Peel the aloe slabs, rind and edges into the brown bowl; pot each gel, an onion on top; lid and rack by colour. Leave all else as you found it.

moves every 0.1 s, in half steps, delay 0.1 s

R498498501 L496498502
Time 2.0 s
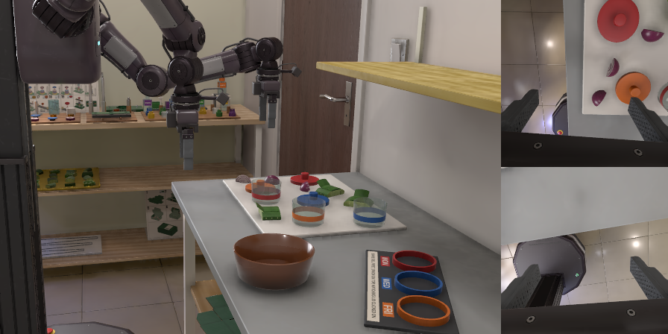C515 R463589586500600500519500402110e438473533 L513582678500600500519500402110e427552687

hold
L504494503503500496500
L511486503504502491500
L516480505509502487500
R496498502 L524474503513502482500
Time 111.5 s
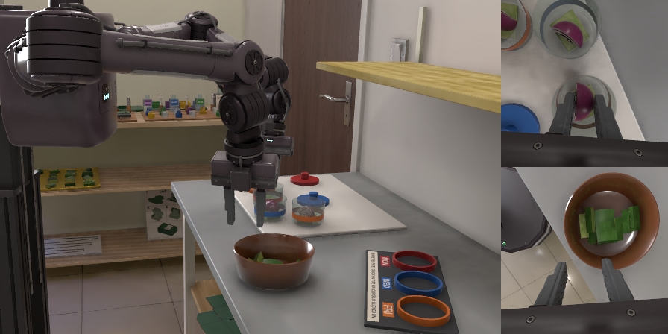C515 R499595499503598519598500482042e438515443 L513612610493597475403500526024e464516671

L498520501499500498508
L498510501
L496504502
hold
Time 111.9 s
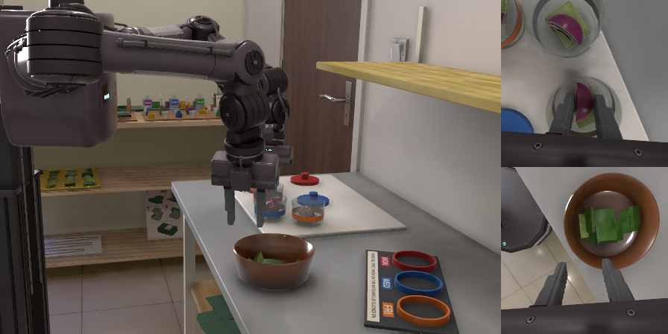C515 R499595499503598519598500482042e438515443 L513616610493597475403500526024e464518671

hold
hold
hold
hold
R508496516501504497495 L498488501
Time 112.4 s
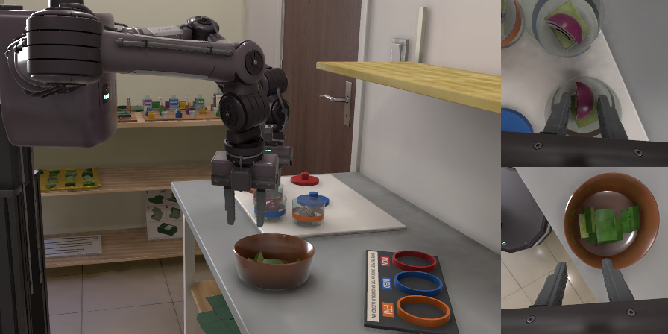C515 R499595499503598519598500482042e438515443 L512617610494597475403500526032e464518671

R520496535503510496500 L498476501
R538494561504518494500 L498460501
R555494586505528493500e567484542 L495448507501498502500e492472502
R566496603507532492500e577486555 L481446532503484501500
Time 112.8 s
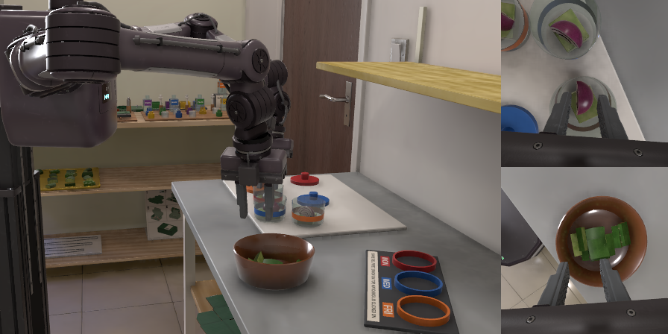C515 R508594512510597520595497469037e447513448 L512608610493597475403500525032e462514672

R569498609508534489500e576492560 L465448563507468501500
R568500611510534488500 L449450589509456500500
R568502611512534489500 L442454597509450500500
R568506611512532489500 L453466576505460502500
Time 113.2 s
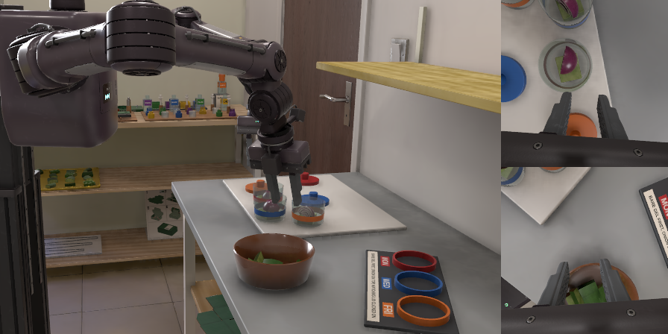C515 R522594533520595523585494448037e460512459 L504599625500598479400500499032e450511682

R569510609512532489500 L472478546503474501500
R572516607515532490500e556520588 L488488520503488501500
R571520608515530490500e550526593
R567522605514528488500e543534597
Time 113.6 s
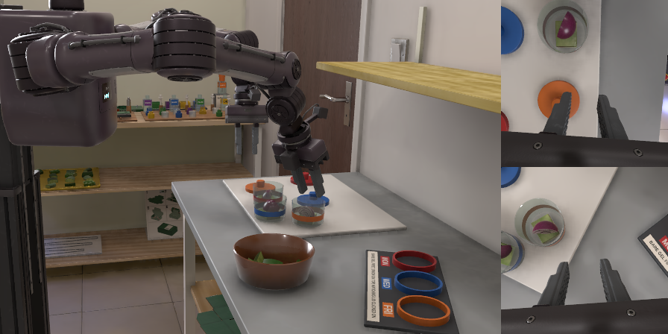C515 R539598561534590526568495427037e476517482 L499595634503598481402499482032e438513690

R564526604516526487500e533538595
R560530600516522487500e526544595
R553532590514520488500e518542592
R539526563509514491500
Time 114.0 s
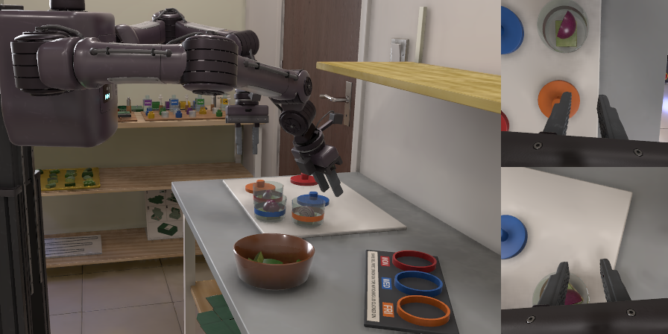C515 R553605583546584528554500416037e482526502 L499595634503598481402499483032e438513690

R523518536505508493500
R511508512
L496498497
hold
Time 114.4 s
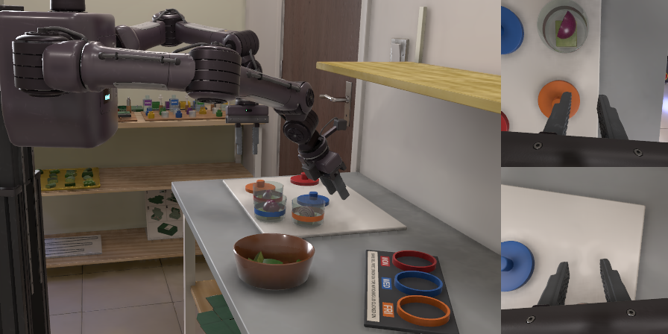C515 R556608589549582529550500414037e482529508 L499595634503598481402499483032e438514690

hold
R497498499 B500501501
B499507508
B497519521
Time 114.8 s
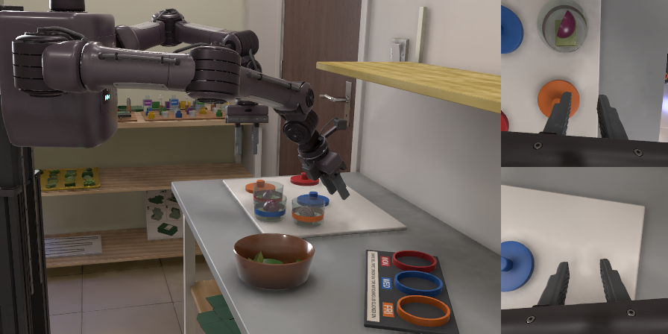C515 R556608590549582529551500414037e482529510 L498595636503598482402499482032e437514691

B495532536
B493542547
B492546552
B492546552
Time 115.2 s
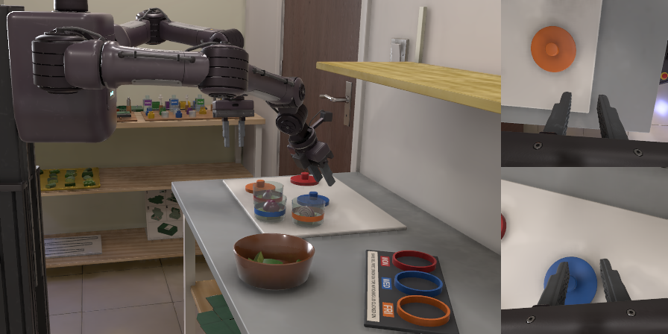C515 R549608623545582535561500420037e485529530 L487595662505598482404499471032e423514707

B493542547
B494533537
B496521524
B498508510
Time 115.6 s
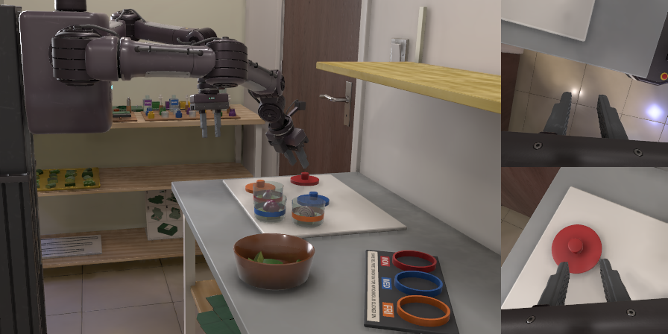C515 R537608662541582540570499429037e486529562 L470595692507598482409499459032e399514729

hold
hold
hold
hold
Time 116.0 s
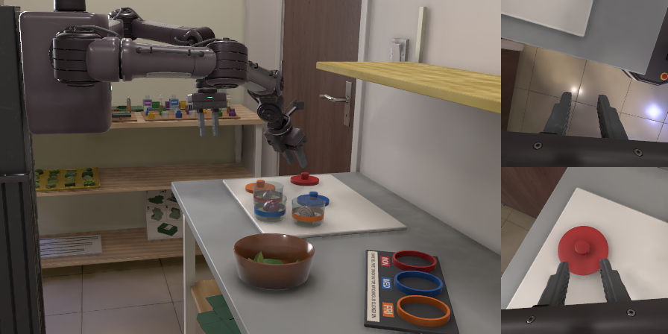C515 R537608662540582541571500429037e485529565 L470595691507598483409499458032e396514730

hold
hold
hold
hold
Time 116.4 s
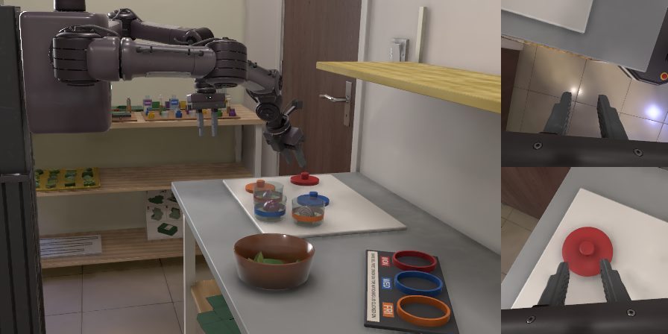C515 R536608663540582540571500430037e485529566 L469595693507598482409499458032e396514731

hold
R500506500
R503516501
R505528502
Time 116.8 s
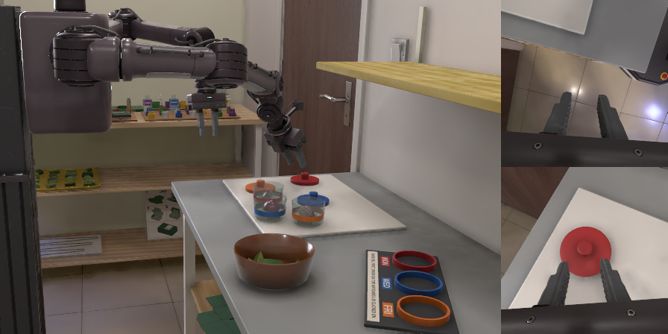C515 R537609663540582540571500430037e485530567 L469595693507598483409499458032e396514731

R512534505502502499500
R518532513
R522526520
R519520520
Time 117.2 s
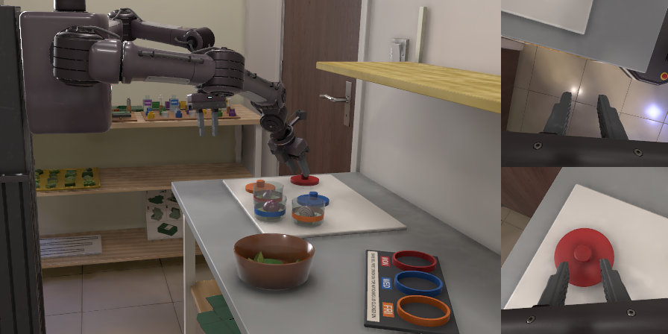C515 R541617667541582541570500429037e483535573 L469595693507598483409499458032e396514731

R514514515500500500476
R508506507
hold
R498498496
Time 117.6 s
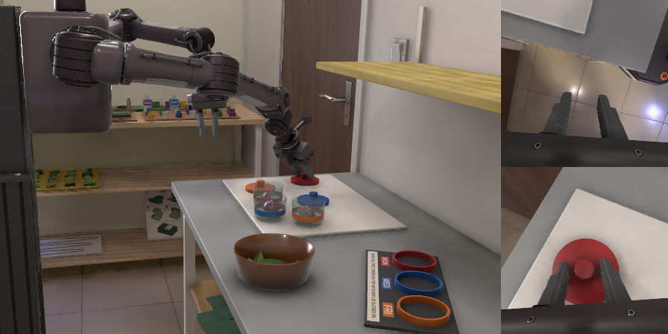C515 R543619669541582540571500429030e481537578 L469595693507598483409499458032e396514731

hold
hold
hold
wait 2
R497480495
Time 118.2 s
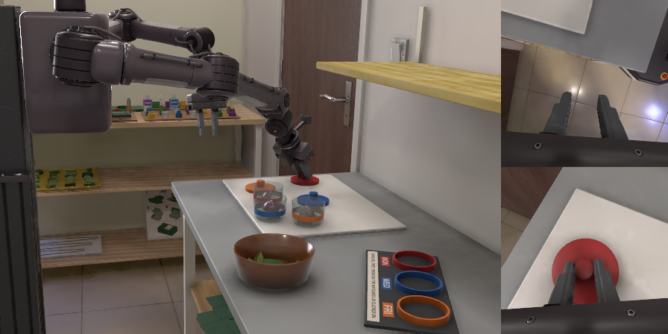C515 R543619669541582540570500429022e481537578 L469595693507598483409499458032e396514731

R493462486
R477450460502500499500
R462444434504500498500e530476401
R453446412505500497500
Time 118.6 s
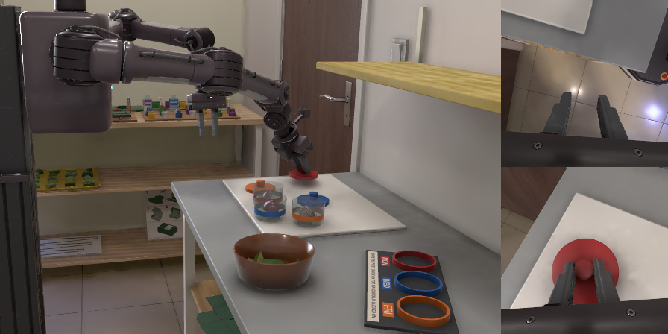C515 R540611664541581541570500429022e486532564 L469595693507598482409499458032e396514731

R445454400504502495500
R438462392504500495500
R436468387506500495500e487484370
R434476383508500494500e473484368
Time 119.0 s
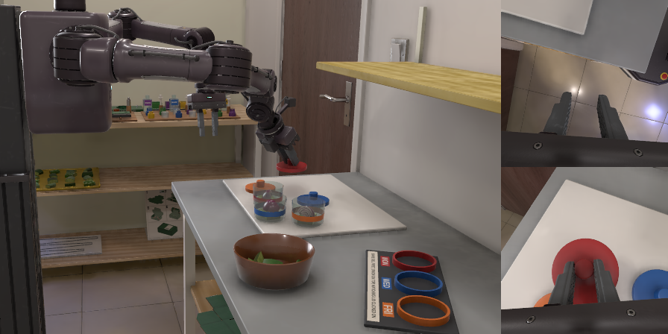C515 R528601642544578544570500429022e486528535 L469595693507598482409499458032e396514731

R432484384508500494500
R435494385507500492500
R437502391507500492500
R449508414505498493500
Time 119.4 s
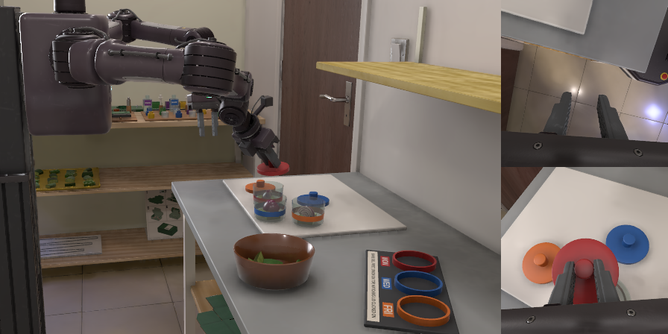C515 R513598617549573548570500429022e474528506 L469595693507598482409499458032e396514731

R466510443504498495500
R483508471503500496500
R493504490
R499500498
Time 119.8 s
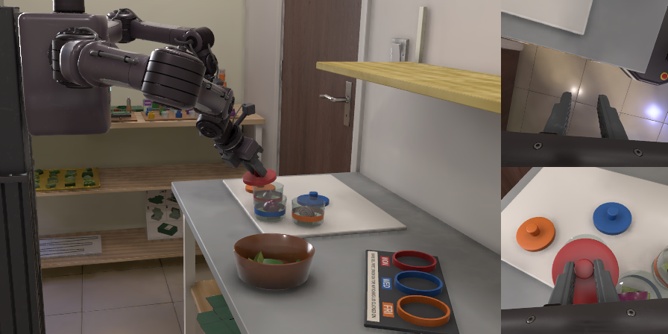C515 R507600606551569551571500429022e466530497 L469595692507598483409499458032e396514731

hold
hold
hold
R506502508e514494513
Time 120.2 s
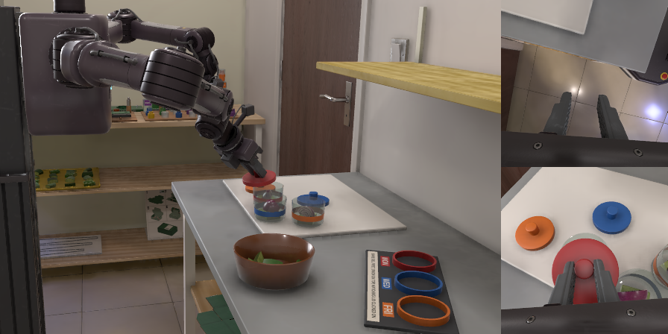C515 R507600606551569551570500429022e466530497 L469595693507598483409499458032e396514731

R515508517
R519510520
R516510519
R508510512
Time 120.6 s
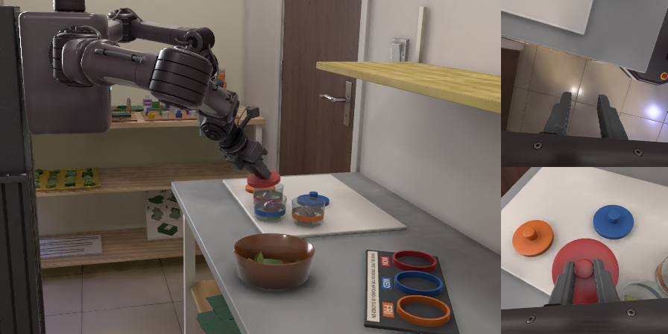C515 R511602610551570551571500429022e470530501 L469595693507598483409499458032e396514731

R502512504
R504510503
R505504506
R505498506
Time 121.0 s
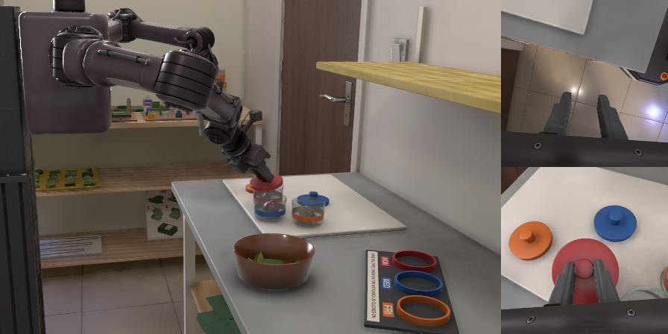C515 R512605612551569551570500429022e471531503 L469595692507598483409499458032e396514731

R505498506501498502500
R505500504496498505500
R504502503491500509500
R502504504490500512500
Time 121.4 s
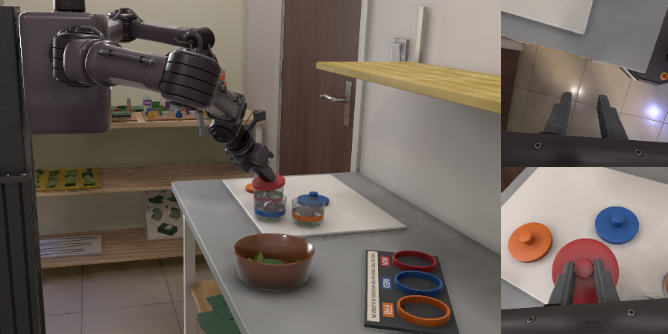C515 R514605613548573549571500430022e474531506 L469595692507598483409499458032e396514731

R502506504489500510500
R501506502489500510500
R503506501489500510500
R500506500492502506500
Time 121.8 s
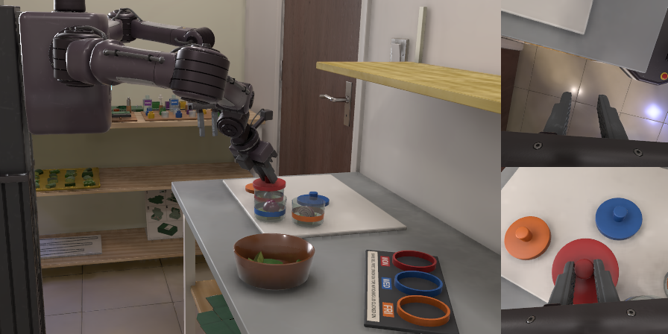C515 R515607614542580543571500430022e477529512 L469595693507598483409499458032e396514731

R496508497496502505500
R498514496
R498522496
R497528495
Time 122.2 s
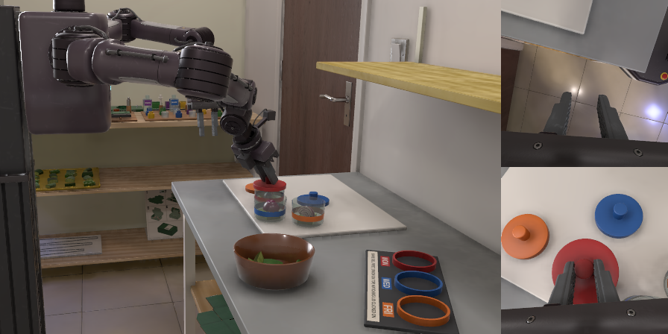C515 R515607614542581541570500429022e478529513 L469595692507598483409499458032e396514731

R497534495e504508507
R497536495e505508509
R495532496e505504511
R495520496496498505500e504502507
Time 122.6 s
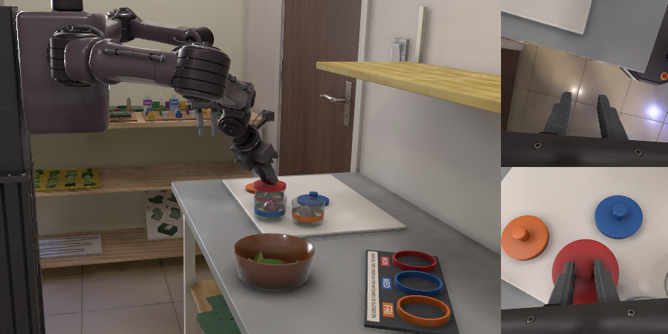C515 R515607614542580542570500429022e478529513 L469595692507598483409499458032e397514731

R495504496
R495488496
R495476496
R496476497
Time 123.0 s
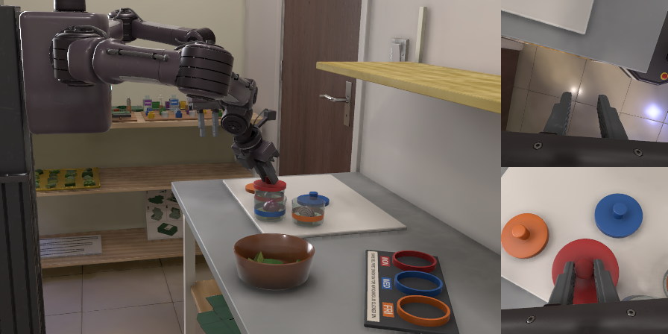C515 R515606614540582541571500429022e478528513 L470595693507598483409499458032e396514731

R496488497
hold
hold
hold
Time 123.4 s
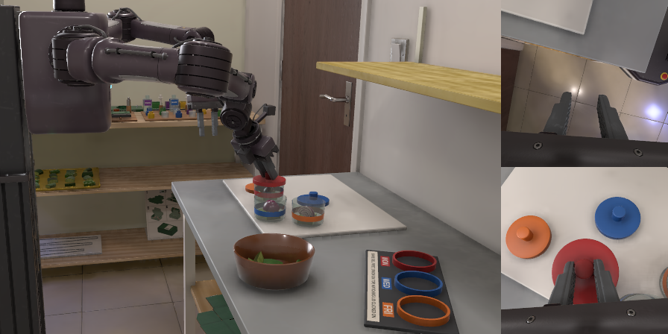C515 R514604614540582541571500430022e478527513 L469595693507598483409499458032e396514731

hold
R497498499
hold
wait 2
R512486496503506501500
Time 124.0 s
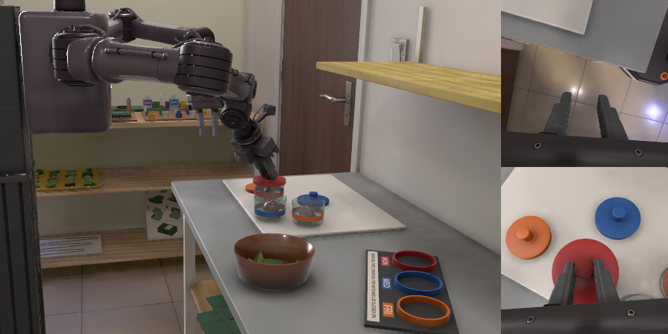C515 R514604614540582541571500430022e478527513 L469595693507598483409499458032e396514731

R528470493505514504500
R553452475505524506500
R575440457506532508500
R589442437506536508500e491476487
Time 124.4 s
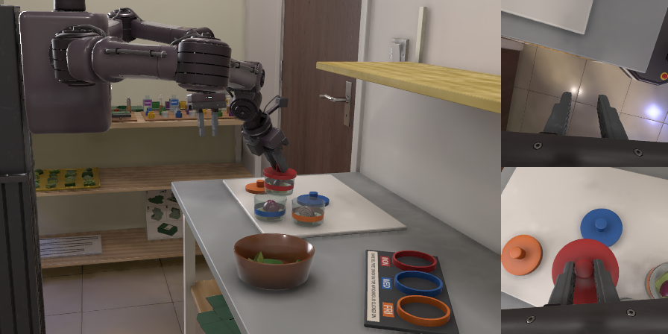C515 R526595609543582537558506419022e477524512 L469595693507598483409499458032e396514731

R591452420503536505500e492474488
R588466408502532504500
R584478401501528502500
R580488394498526501500
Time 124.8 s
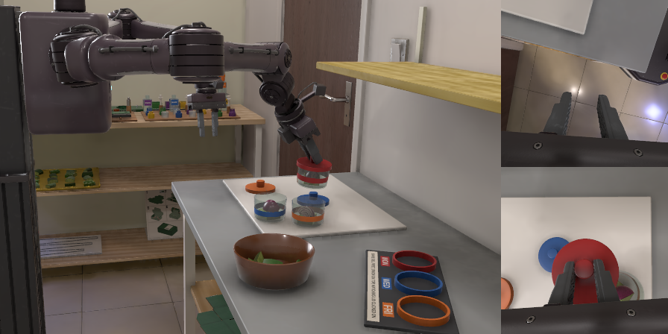C515 R546587590548583527536510407022e474521507 L469595693507598483409499458032e396514731

R578498393497526499500
R572508391497522499500e493498490
R569512388495520498500
R566516388494518496500
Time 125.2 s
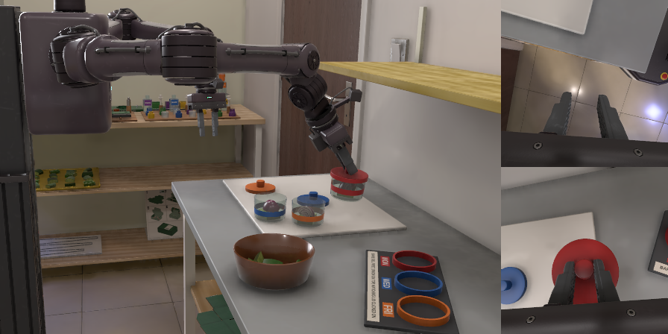C515 R563588565552584516519507402022e472521504 L469595692507598483409499458032e396514731

R562526388494518496500
R561532386495516496500
R559534387495516496500e510510511
R554536394494514496500
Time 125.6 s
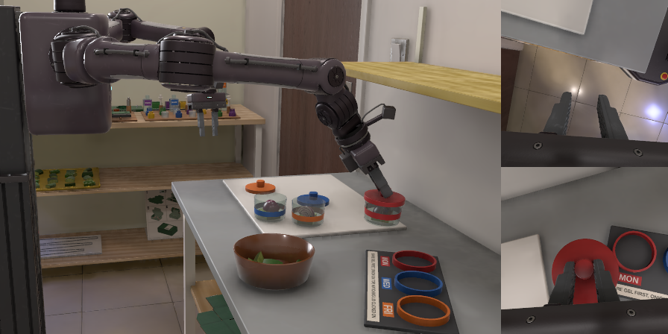C515 R577596540555583506506503400022e472524503 L469595692507598483409499458032e396514731

R548532406494512496500
R532528432495508496500
R519516459498504496500
R507506483499502498500
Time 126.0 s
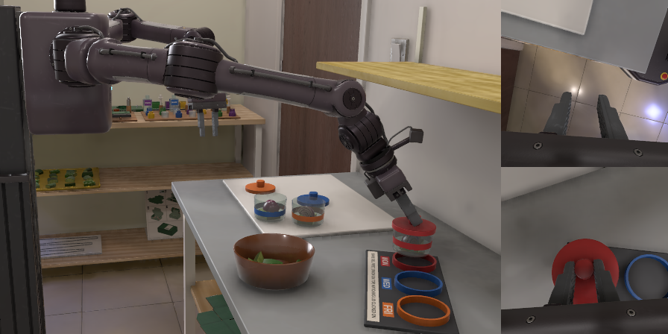C515 R585602525557582500500500400022e474527506 L469595692507598483409499458032e396514731

hold
hold
hold
hold
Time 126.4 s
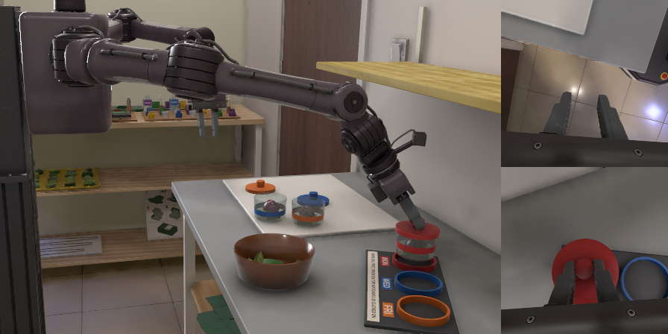C515 R586602523557582500500500400022e474527506 L469595692507598483409499458032e396514731

hold
R497496504
hold
R496496502
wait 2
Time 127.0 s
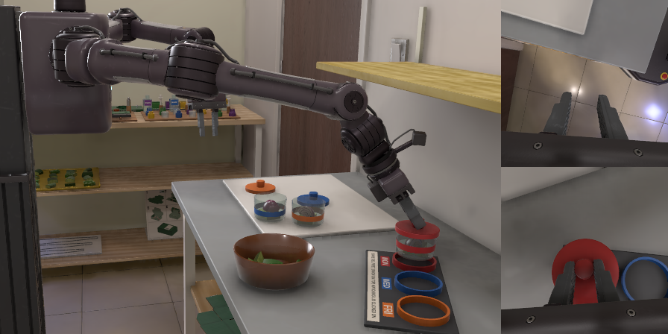C515 R586602524557582500500500400022e474527507 L469595692507598483409499458032e396514731

R497510499
R496522497
R495522498
R496516500500500500515
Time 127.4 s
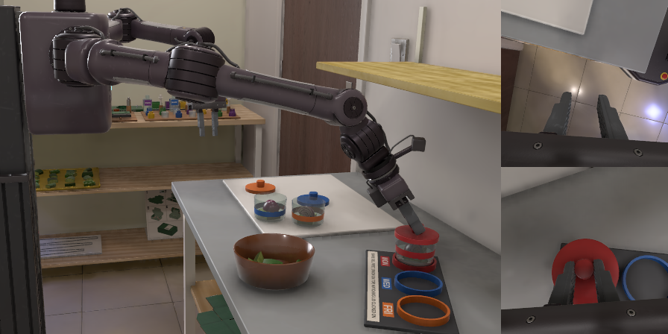C515 R585606524557582500500500400022e474529507 L469595692507598483409499458032e396514731

R497508499
R498502501
hold
hold
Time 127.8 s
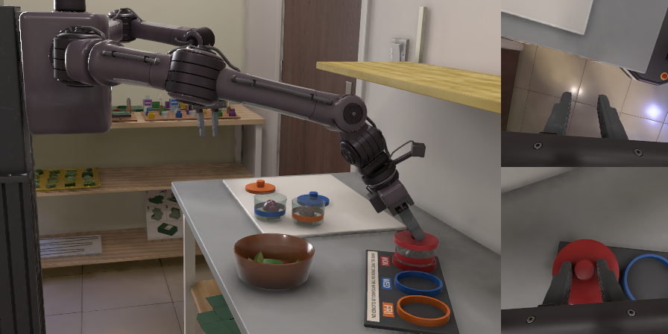C515 R586608523557582500500500400036e475530507 L469595692507598483409499458032e396514731

hold
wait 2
R473482500
R446466505500498500500
R430460529499490503500e467476456
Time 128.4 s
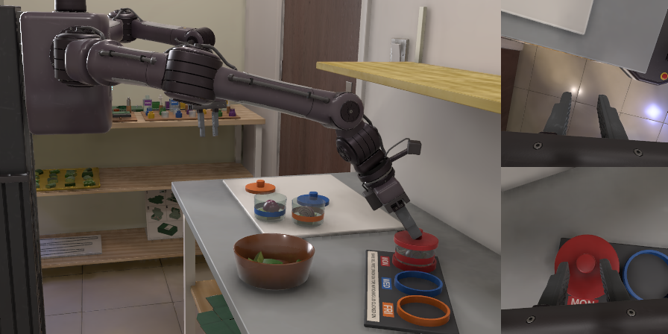C515 R582605524557582500500500400037e473529505 L470595692507598483409499458032e396514731

R422466562496480506500e476476472
R422478594496470509500e492484488
R425490612494462510500e501488502
R429498620494460510500
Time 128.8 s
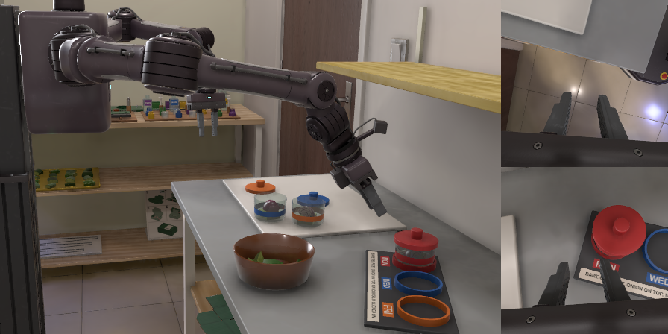C515 R566599539553585508518498402037e466524497 L469595692507598483409499458032e396514731

R429500620497460508500
R429502620499460507500
R428506618499460507500
R429510620501460506500e524498530
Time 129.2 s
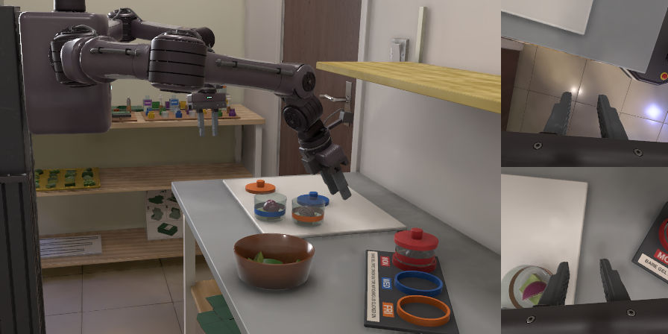C515 R549600569542588522550497413037e469524500 L469595692507598483409499458032e396514731

R428512618502460504500e526494534
R429512617503460501500
R429514615504460500500
R429516615507460501500
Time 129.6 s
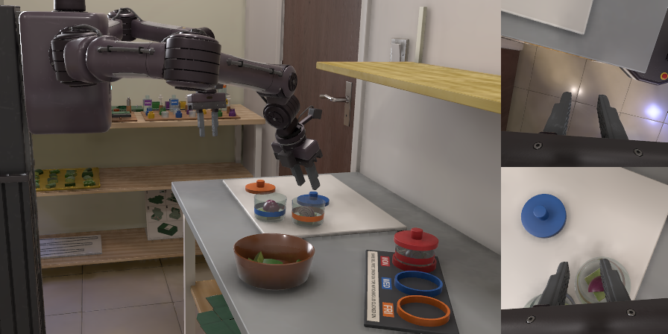C515 R533603595532588535574499433037e475524508 L469595693507598483409499458032e396514731

R429518615506462499500e531512552
R428520613507464496500e530514554
R429524611509464495500e526520556
R431524607509466495500e526520559
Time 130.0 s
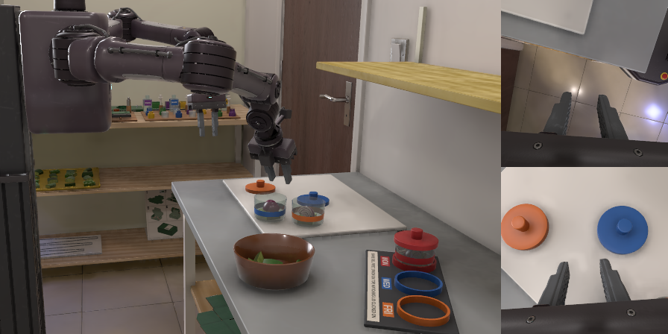C515 R519608618523586546588501453037e480526516 L469595693507598483409499458032e396513731

R436522598509468495500e522518561
R451518572507476496500
R470512542507486496500
R486506516
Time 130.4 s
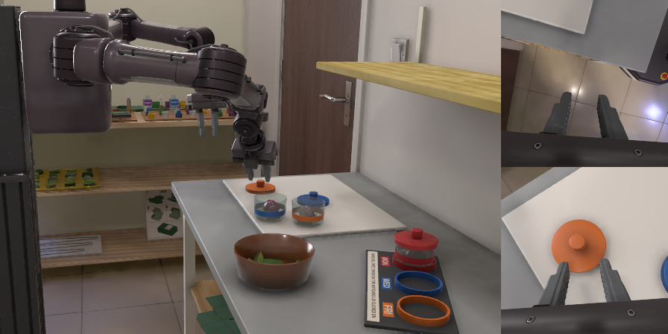C515 R507613638515582555596500474037e484531529 L469595693507598482409499458032e396514731

R495500503
hold
hold
hold
hold
